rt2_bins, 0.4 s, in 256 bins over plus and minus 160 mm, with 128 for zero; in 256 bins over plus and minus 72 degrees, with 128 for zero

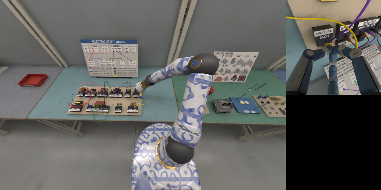R 528 213 97, 28 46 -84, 44 72 54, 1, tips 0 -10 147, 7 1 144, -7 3 144. Base. Head 0 55. Camera 12 151 770, 57 0 -82, 0 -100 0

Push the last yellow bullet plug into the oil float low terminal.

0 134 131 121 128 128 128 255 128 128 128 128 128 128 128 128 128 128 128 128 128 128
